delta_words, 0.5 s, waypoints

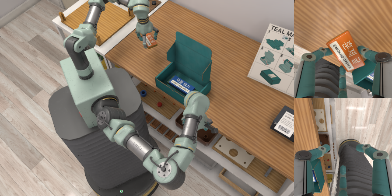R 77 1189 608, 1 100 0, -95 1 -33, 76, tips 0 -46 146, 40 23 146, -40 23 147. L -141 1211 1199, 0 100 0, 92 0 40, 66, tips 0 49 147, 32 -19 146, -31 -19 146. Base. Camera 1346, -10 83 56, 99 12 0

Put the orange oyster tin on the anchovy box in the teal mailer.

R right 1 near 1 tipaway 0 close 1t500499500i500500500m500500500 L right 1 up 1 near 1 tipaway 0 close 15t500484497i498510498m503511498 B505420585
